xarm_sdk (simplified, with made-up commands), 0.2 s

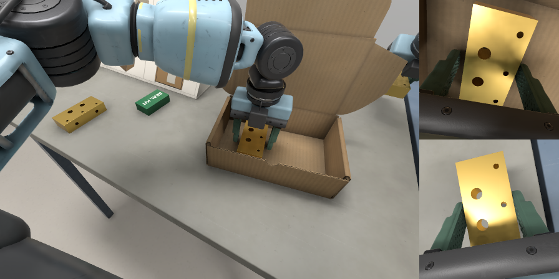R 818 -270 97, 55 -9 -83, -16 -99 0, 55. L 554 35 21, -1 0 -100, 1 -100 0, 69. Base. Head 19 47. Camera 215 26 370, 64 22 -73, 32 -95 0
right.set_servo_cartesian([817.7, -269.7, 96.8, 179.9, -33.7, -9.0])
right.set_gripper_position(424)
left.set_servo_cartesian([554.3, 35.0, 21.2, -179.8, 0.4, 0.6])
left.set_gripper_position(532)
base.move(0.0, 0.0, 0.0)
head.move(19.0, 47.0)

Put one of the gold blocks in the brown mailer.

right.set_servo_cartesian([817.2, -269.5, 98.7, 179.9, -33.9, -9.1])
right.set_gripper_position(346)
left.set_servo_cartesian([553.9, 35.9, 25.2, -179.8, 0.3, 0.6])
base.move(0.0, 0.1, 0.0)
head.move(18.9, 47.0)
